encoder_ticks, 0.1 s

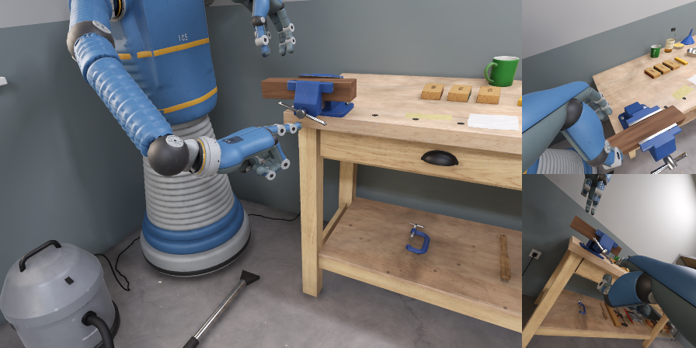R joints 77 43 55 33 19 -74 -117, 788 -460 574, 22 49 -84, 34 77 54, 0, tips 67 116 155, 46 226 159, 9 57 116, -17 53 108. L joints 116 -13 73 73 100 104 -9, 640 -133 846, 26 -12 -96, -6 -99 11, 95, tips 27 -14 198, 42 -135 200, 11 -136 199, -18 -64 107. Torso joints 276. Camera 1210 -1172 1013, -48 75 -46, 86 50 -7
2929,2541,2679,2418,2265,1205,715,0,67,116,155,46,226,159,9,57,116,-17,53,108,3362,1904,2876,2881,3187,3231,1942,95,27,-14,198,42,-135,200,11,-136,199,-18,-64,107,276

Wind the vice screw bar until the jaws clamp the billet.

2928,2539,2677,2415,2263,1206,717,0,67,116,155,47,229,154,9,57,116,-17,53,108,3373,1913,2885,2889,3201,3240,1931,96,27,-14,198,42,-135,199,11,-136,199,-18,-64,107,276
